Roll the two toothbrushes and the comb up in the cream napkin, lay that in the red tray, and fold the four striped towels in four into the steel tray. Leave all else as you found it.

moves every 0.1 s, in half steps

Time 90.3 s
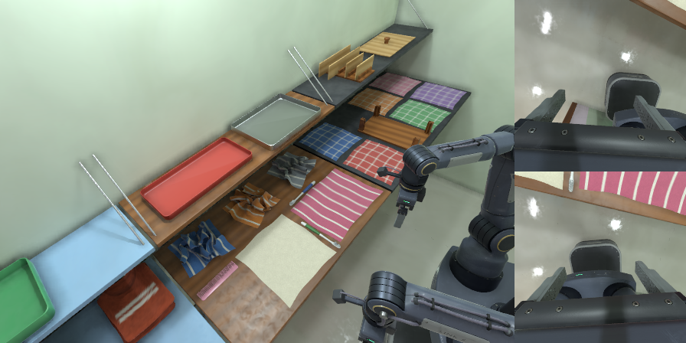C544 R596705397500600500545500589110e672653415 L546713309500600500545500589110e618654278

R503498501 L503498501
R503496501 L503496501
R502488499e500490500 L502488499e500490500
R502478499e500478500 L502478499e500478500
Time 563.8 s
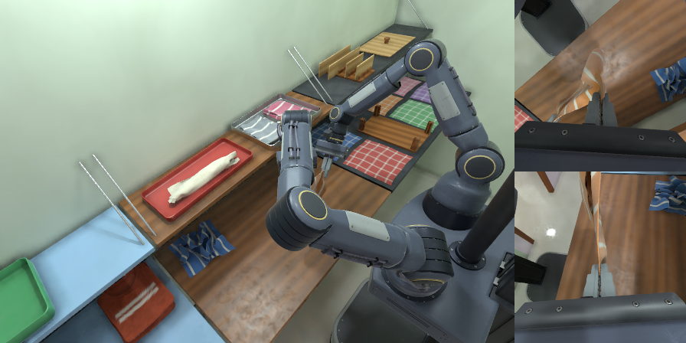C544 R540699442467578447415501553002e609596451 L510671404500600500400500491002e504610326

R522472531524506482500 L488524503
R520470532525506484500 L486524504
R518472529525506484500 L487524506500498500500
R515472528525508484500 L485524507
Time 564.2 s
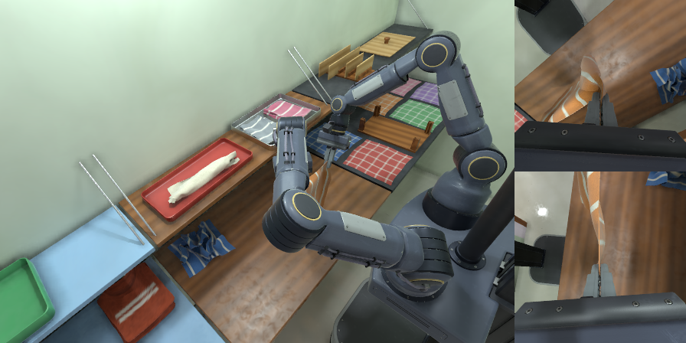C544 R544693448475589462418501557002e610589442 L508677405501600500400501491002e502613327

R514470526525508484500 L483524506
R513470525525506484500 L481524507e486522508
R512470523524506482500 L483524506499498503500e486524511
R510472520523506483500 L483524506e489520512
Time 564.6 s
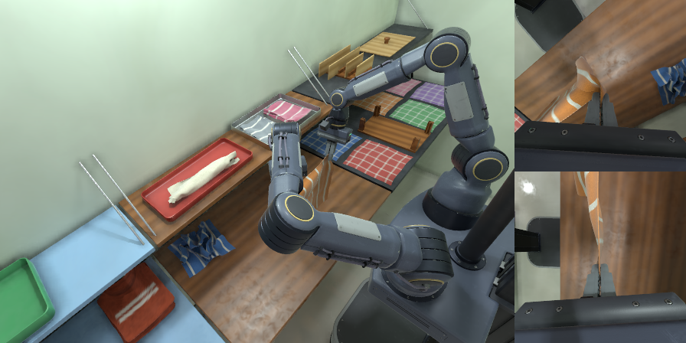C544 R546687453485597479421500561002e610585433 L504682408501600501401501490002e500617329

R508480514517504489500 L488516503
R508492509
hold
L496498493
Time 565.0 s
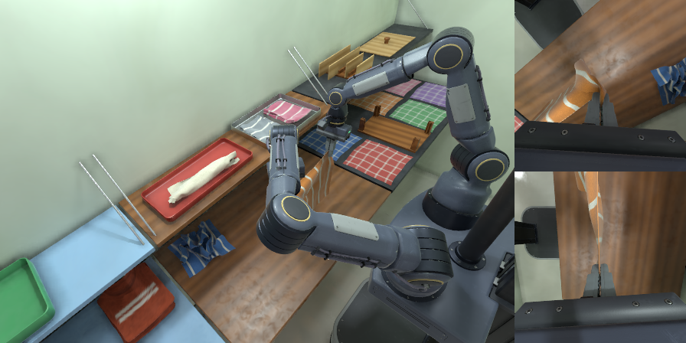C544 R546685454489598487422499562002e610584429 L503684409501600501401501489002e499618330

hold
hold
L497500492
hold
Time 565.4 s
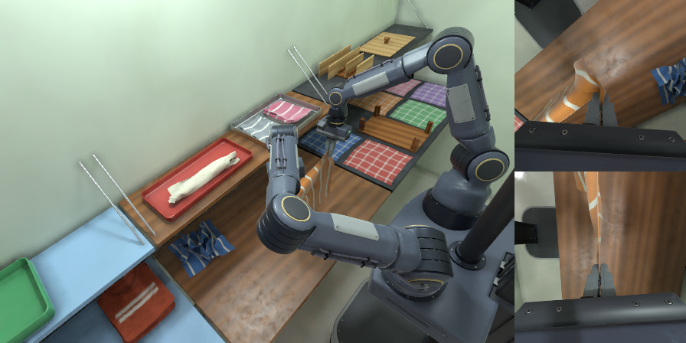C544 R546685454489598487422499562002e610584429 L503684409501600501401501489002e499618330

hold
hold
hold
hold
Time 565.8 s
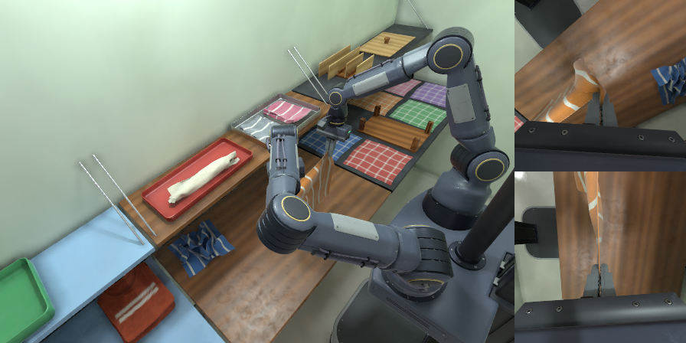C544 R546685454489598487422499562002e610584429 L503684409501600501401501489002e499618330

hold
hold
hold
hold
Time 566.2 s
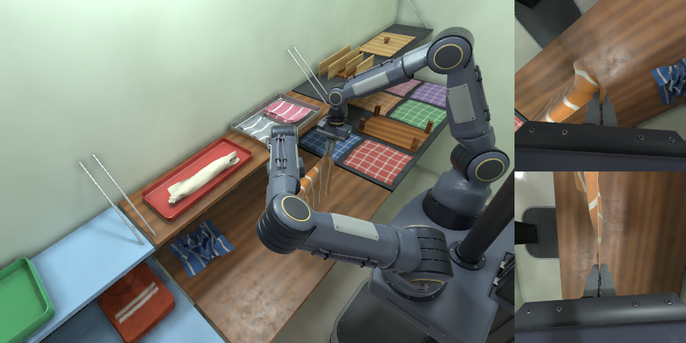C544 R546685454489598487422499562002e610584429 L503684409501600501401501489002e499618330

hold
hold
R501500497500502500500 L502498499497486502500
R495498492499504498500 L508498505497472502500
R493498488499506498500 L509498506498464501500
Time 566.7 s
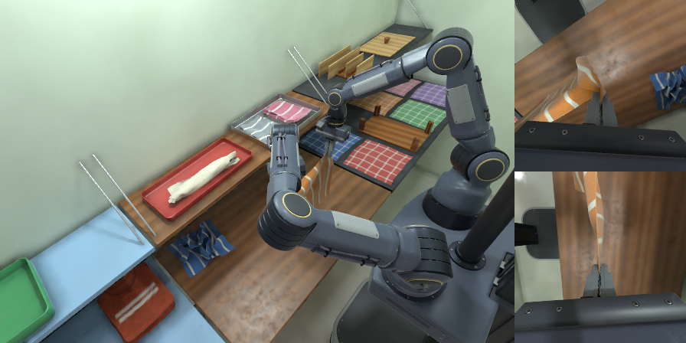C544 R545685453489599487423500564002e609584428 L504684410501600500403501476002e499617332

R494498490500506500500 L510498505498462501500
R497498492 L507498503500464500500
L506498501500464500500
R501498497500502500500 L503498501500464500500
